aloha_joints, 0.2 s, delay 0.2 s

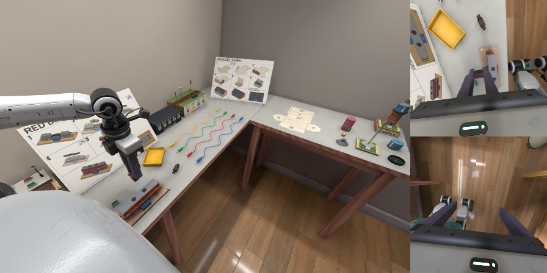R joints -9 135 35 111 139 -90 39, 345 -274 376, 0 0 -100, 0 -100 0, 128. L joints 75 103 -85 124 -92 80 21, 285 461 103, 0 0 -100, 0 -100 0, 25. Torso joints 321. Base. Head 37 39. Camera 138 52 553, 62 47 -63, 60 -80 0
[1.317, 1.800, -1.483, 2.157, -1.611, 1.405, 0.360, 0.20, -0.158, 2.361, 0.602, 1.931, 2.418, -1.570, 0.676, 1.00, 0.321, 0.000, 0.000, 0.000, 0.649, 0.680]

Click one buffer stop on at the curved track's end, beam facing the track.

[1.318, 1.804, -1.483, 2.160, -1.611, 1.404, 0.361, 0.00, -0.152, 2.358, 0.602, 1.936, 2.418, -1.572, 0.678, 1.00, 0.321, -0.018, 0.000, 0.000, 0.648, 0.679]
